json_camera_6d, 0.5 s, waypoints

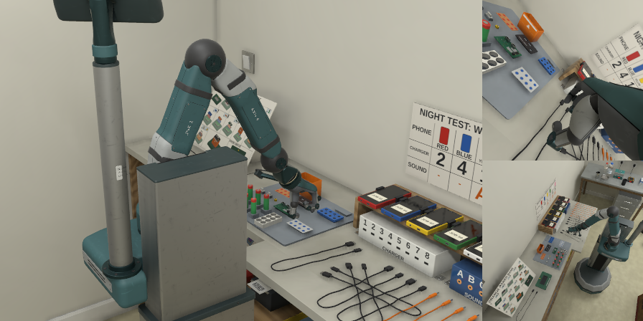R 188 164 1833, 8 95 29, 79 -24 56, 28, tips 17 17 107, 16 77 108, 6 43 74. Base. Camera 960, 0 -93 -38
{"arm": {"position": [0.188, 0.164, 1.833], "rotation": [-0.603, -0.183, 0.777, 0.794, -0.237, 0.560], "gripper": 0.028, "thumb": [0.017, 0.017, 0.107], "index": [0.016, 0.077, 0.108], "middle": [0.006, 0.043, 0.074]}, "base": [0.000, 0.000, 0.000]}

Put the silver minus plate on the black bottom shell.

{"arm": {"position": [0.188, 0.181, 1.966], "rotation": [-0.687, -0.222, 0.692, 0.726, -0.265, 0.635], "gripper": 0.028, "thumb": [0.016, 0.016, 0.107], "index": [0.016, 0.077, 0.108], "middle": [0.006, 0.044, 0.074]}, "base": [0.000, 0.000, 0.000]}
